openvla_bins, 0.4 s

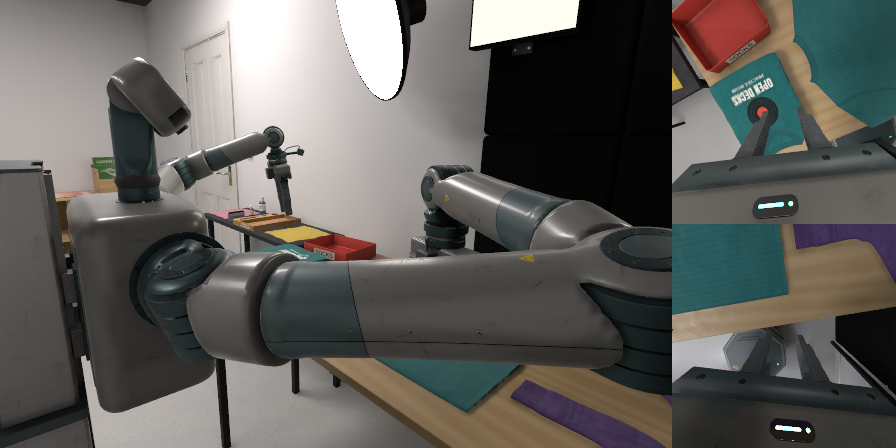R 176 195 655, -1 98 22, 39 20 -90, 44. L -178 -50 1356, 13 94 30, 39 23 -89, 50. Base. Camera 512, 0 -97 -22

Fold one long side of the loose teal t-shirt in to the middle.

140 138 141 128 178 139 87 133 164 84 129 175 147 100 128 128 128
